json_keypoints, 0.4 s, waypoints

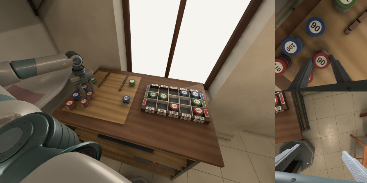R 473 -338 284, 0 0 -100, 0 -100 0, 128. L 367 635 50, 0 -1 -100, 96 -27 0, 51. Base. Head 35 43. Camera 121 48 579, 59 41 -69, 57 -82 0
{"right": {"points": [473.5, -337.6, 403.5, 473.3, -263.6, 283.5, 473.2, -411.6, 283.5]}, "left": {"points": [366.7, 635.3, 170.3, 401.3, 625.0, 50.4, 332.5, 644.2, 50.2]}, "base": [0.0, 0.0, 0.000], "head": [0.608, 0.759]}

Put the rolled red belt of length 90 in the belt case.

{"right": {"points": [473.4, -337.9, 403.5, 473.4, -263.8, 283.6, 473.3, -411.8, 283.4]}, "left": {"points": [367.1, 635.4, 212.6, 397.0, 626.4, 92.7, 337.8, 642.8, 92.5]}, "base": [0.1, 0.0, 0.000]}
